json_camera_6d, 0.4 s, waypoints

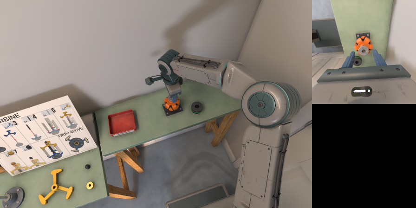R 71 -45 883, 9 45 89, -32 -83 46, 56. Base. Camera 907, -11 -46 -88
{"arm": {"position": [0.071, -0.045, 0.883], "rotation": [-0.943, 0.327, -0.067, -0.320, -0.830, 0.457], "gripper": 0.056}, "base": [0.000, 0.000, 0.000]}

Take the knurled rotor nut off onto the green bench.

{"arm": {"position": [0.071, -0.032, 0.904], "rotation": [-0.946, 0.319, -0.057, -0.309, -0.834, 0.457], "gripper": 0.056}, "base": [0.000, 0.000, 0.000]}
